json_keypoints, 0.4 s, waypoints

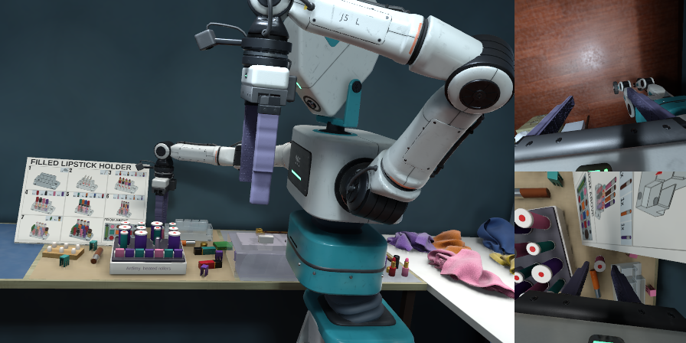R 468 -638 860, 0 0 -100, -19 -98 0, 54. L 306 398 1241, 0 0 -100, 0 -100 0, 128. Base. Camera 410 1096 1390, -15 -97 -18, -99 14 9
{"right": {"points": [468.5, -637.7, 980.2, 475.5, -602.0, 860.1, 461.3, -674.1, 860.4]}, "left": {"points": [305.5, 397.9, 1361.4, 305.9, 323.7, 1241.5, 305.6, 471.7, 1241.4]}, "base": [0.0, 0.0, 0.000]}

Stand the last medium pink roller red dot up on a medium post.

{"right": {"points": [468.7, -636.9, 954.2, 471.6, -621.6, 834.1, 465.2, -654.5, 834.4]}, "left": {"points": [304.9, 397.9, 1361.6, 305.3, 323.8, 1241.7, 305.0, 471.8, 1241.6]}}
